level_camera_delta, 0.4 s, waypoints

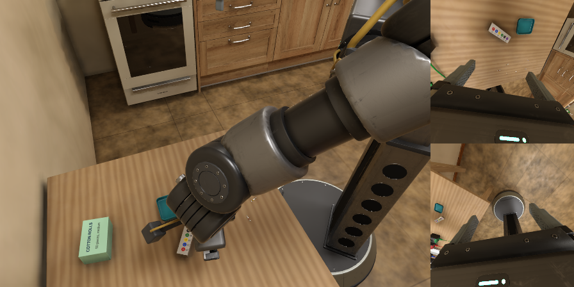R 34 330 875, 0 100 0, 41 0 91, 110. L -18 524 295, -1 91 41, -14 -40 90, 110. Camera 691, 0 73 69, 100 1 0

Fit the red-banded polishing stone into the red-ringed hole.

R500500500 L551541515519548537500
